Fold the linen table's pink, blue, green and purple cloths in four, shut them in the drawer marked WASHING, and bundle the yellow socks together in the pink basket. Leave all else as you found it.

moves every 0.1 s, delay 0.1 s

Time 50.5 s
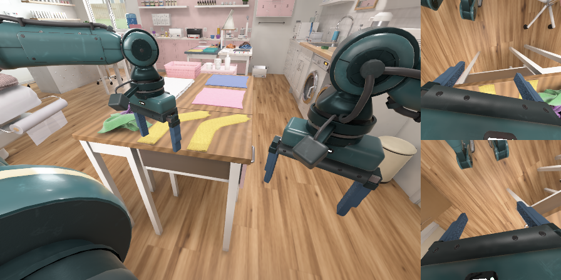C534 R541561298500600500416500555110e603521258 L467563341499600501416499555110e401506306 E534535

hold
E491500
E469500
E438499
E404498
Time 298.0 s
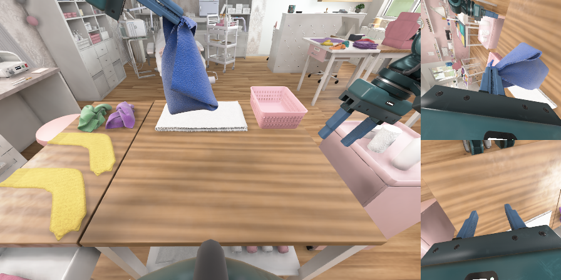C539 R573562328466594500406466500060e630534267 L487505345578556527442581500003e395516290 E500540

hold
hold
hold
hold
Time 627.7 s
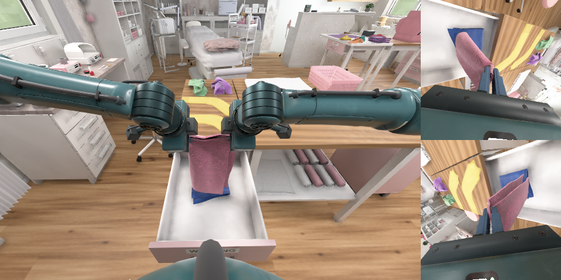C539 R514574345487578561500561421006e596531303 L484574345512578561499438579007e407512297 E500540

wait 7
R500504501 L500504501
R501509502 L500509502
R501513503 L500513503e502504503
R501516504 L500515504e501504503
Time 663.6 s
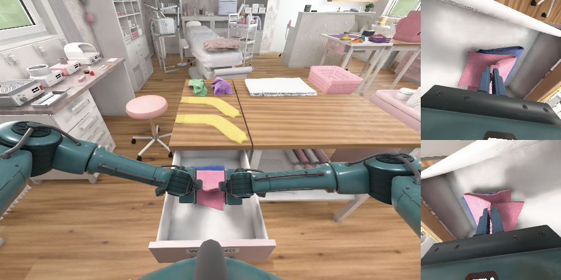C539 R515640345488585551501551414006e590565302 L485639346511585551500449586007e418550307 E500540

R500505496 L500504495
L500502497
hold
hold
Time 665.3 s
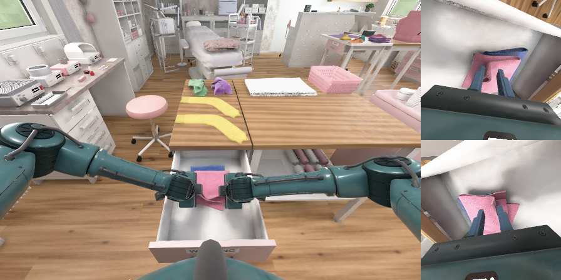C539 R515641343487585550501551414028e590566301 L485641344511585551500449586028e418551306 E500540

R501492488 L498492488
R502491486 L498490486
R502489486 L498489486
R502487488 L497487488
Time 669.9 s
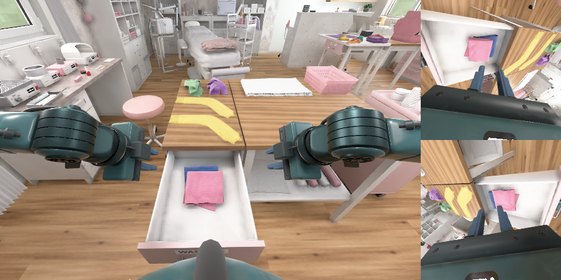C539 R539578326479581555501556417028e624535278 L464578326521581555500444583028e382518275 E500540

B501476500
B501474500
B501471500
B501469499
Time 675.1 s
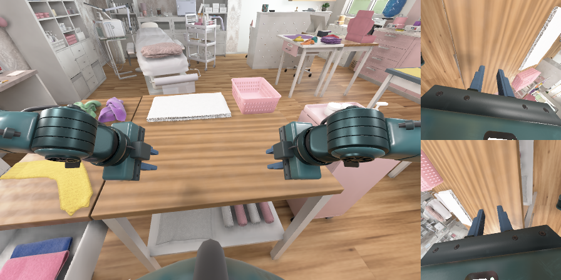C539 R539578326479581554501556417028e624535278 L464578326521581555500444583028e382518275 E500540

hold
B502500499
B504501499
B505501499
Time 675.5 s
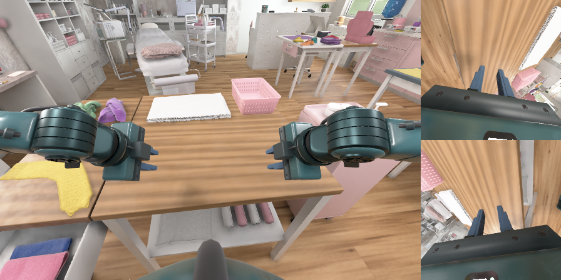C539 R539578326479581555501556417028e624535278 L464578326521581555500444583028e382518275 E500540

B505500499
B506500499
B507501499
B508501498
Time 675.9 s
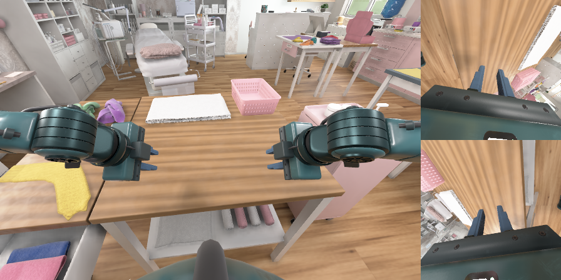C539 R539578326479581555501556417028e624535278 L464578326521581555500444583028e381518275 E500540

B508501498
B509500498
B509501498
B510501498
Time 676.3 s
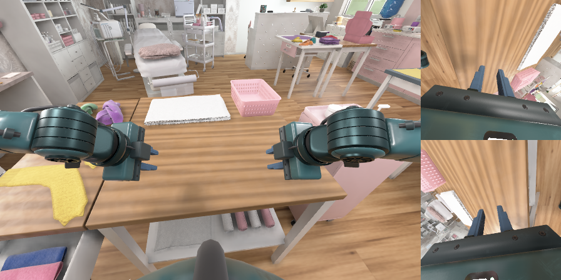C539 R539578326479581555501556417028e624535278 L464578326521581555500444583028e381518275 E500540

B510501498
B510501498
B510501498
B511501498
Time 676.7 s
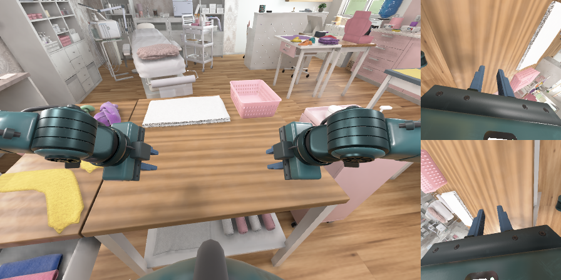C539 R539578326479581555501556417028e624535278 L464578326521581555500444583028e381518275 E500540

B511500498
B511501497
B511501497
B511501498
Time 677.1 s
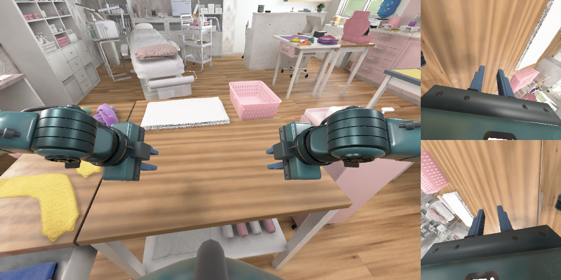C539 R539578326479581555501556417028e624535278 L464578326521581555500444583028e381518275 E500540

B510501498
B510501498
B510501498
B509500498
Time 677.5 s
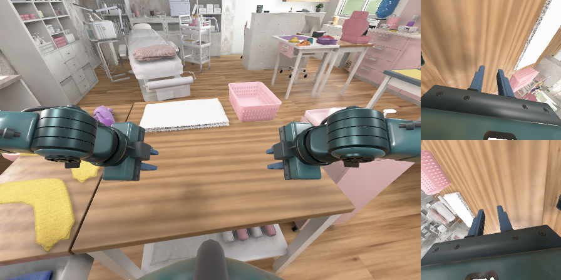C539 R539578326479581555501556417028e624535278 L464578326521581555500444583028e382518275 E500540

B509500498
B508501498
B507501499
B506501499
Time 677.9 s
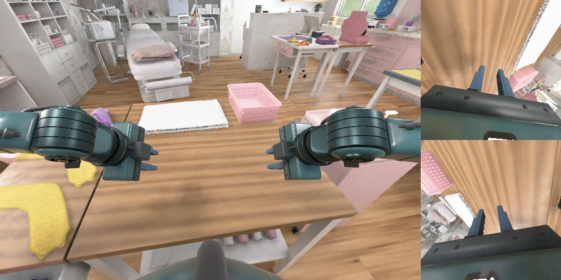C539 R539578326479581555501556417028e624535278 L464578326521581555500444583028e382518275 E500540

B506500499
B505500499
B504500499
B503501499
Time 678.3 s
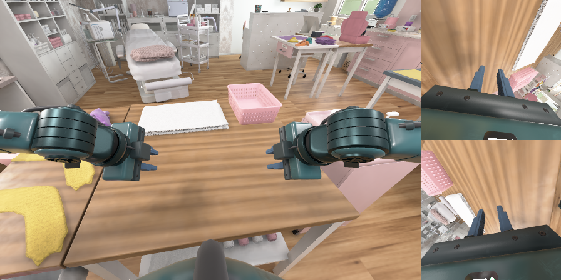C539 R539578326479581555501556417028e624535278 L464578326521581555500444583028e381518275 E500540

B503501499
hold
hold
hold
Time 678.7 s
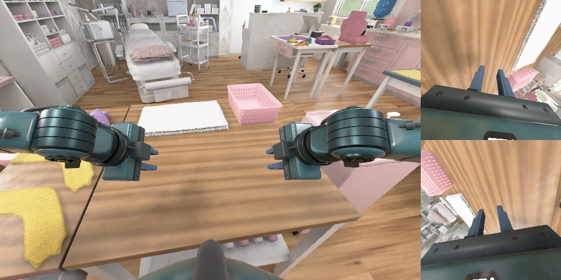C539 R539578326479581555501556417028e624535278 L464578326521581555500444583028e382518275 E500540

hold
hold
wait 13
L492500505501501504522
L483500511503502507500
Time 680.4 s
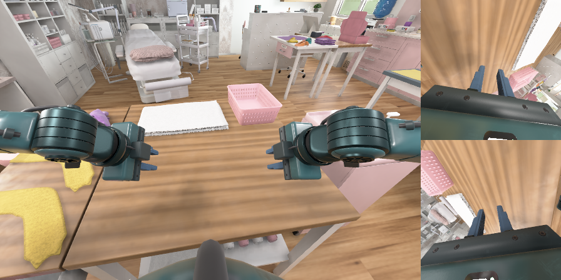C539 R539578326479581555501556417028e624535278 L463578326520581555500444583028e381518275 E500540

L475500517504502511500
L470500520505503514500
L467500522505503516500
L465500522506504516500
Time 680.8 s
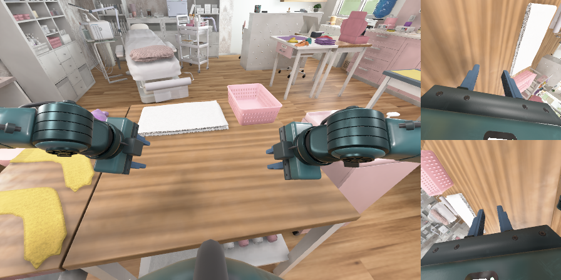C539 R539578326479581555501556417028e624535278 L452578333508580559514440579050e379519272 E500540

L465500521506504515500e495500491
L465500521506503515500
L466500521505503516500
L465500521505503516500e494510494
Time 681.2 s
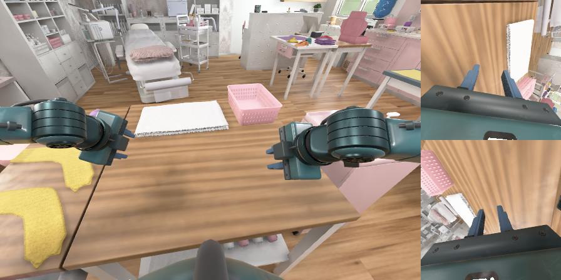C539 R539578326479581555501556417028e624535278 L437578342494575565532440573050e377520269 E500540

L465500520506503515500e493513493
L465500519506503515500e493515493
L465500520505504516500e494512493
L465501520503505516500e495509493
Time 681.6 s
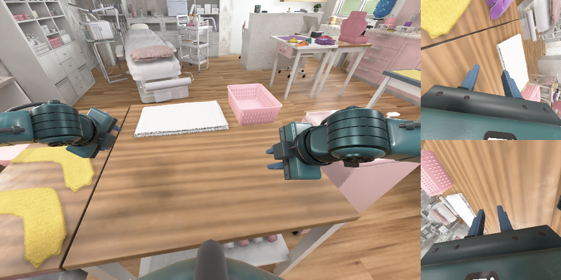C539 R539578326479581555501556417028e624535278 L422578351480568571549444567050e375526266 E500540

L465501519501505515500
L464501519500506515500
L464503519500506515500e496508494
L464505518499506516500e496509495
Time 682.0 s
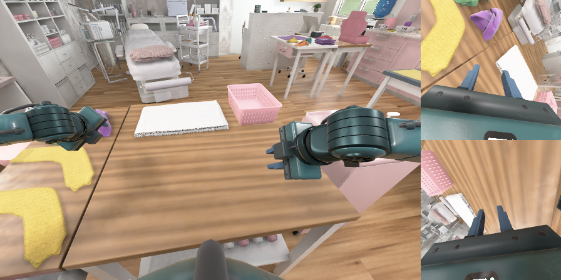C539 R539578326479581555501556417028e624535278 L406578359472561574566457561050e373528263 E500540

L464506518499506516500e498506498
L464506518499506515500e499505499
L464507517499506515500e498508498
L464508517499506515500
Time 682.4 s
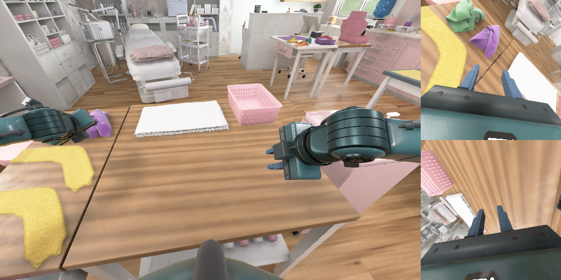C539 R539578326479581555501556417028e624535278 L391581366465556575579475556050e372531263 E500540

L463508517500506515500
L465508516500506515500
L472507513499505512500e500507501
L481504509499504508500
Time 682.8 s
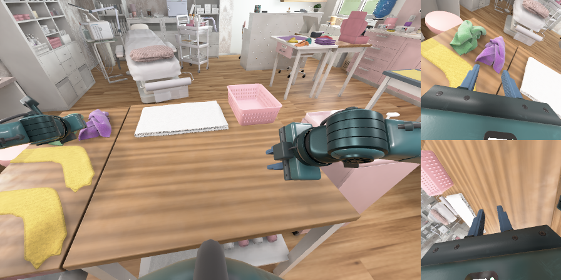C539 R539578326479581555501556417028e624535278 L375585373460549578587495548050e373534264 E500540

L490502504500502504500
hold
hold
hold
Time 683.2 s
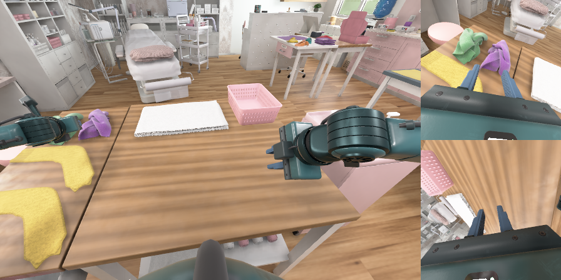C539 R539578326479581555501556417028e624535278 L372586375460547578589500546050e373534264 E500540

L500500499500499500500
L498500498 B500500498
L495500496500499500500 B500500495
L492499494500499500500 B500500493
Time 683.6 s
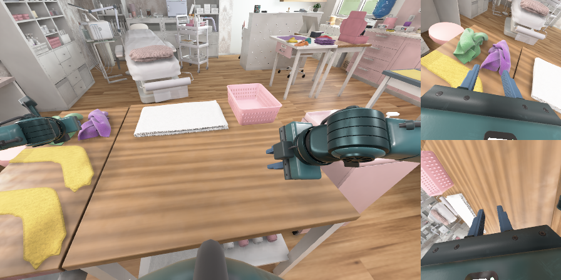C539 R539578326479581555501556417028e624535278 L371586374459547578588500547050e372534263 E500540

L490499492500498500500 B500500491
L488500489500497500500 B500500489
L486500487500497500500 B500500487
L483500485500497500500 B500500485
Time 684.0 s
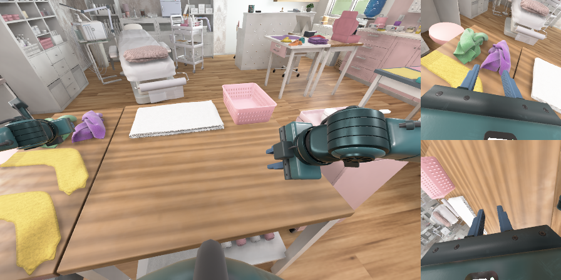C539 R539578326479581555501556417028e624535278 L366586369456547576587500550050e371535259 E500540

L482500484500497500500 B500500483
L481500482500496500500 B500500481
L480500480500496500500 B500500479
L479500479500496500500 B500500478
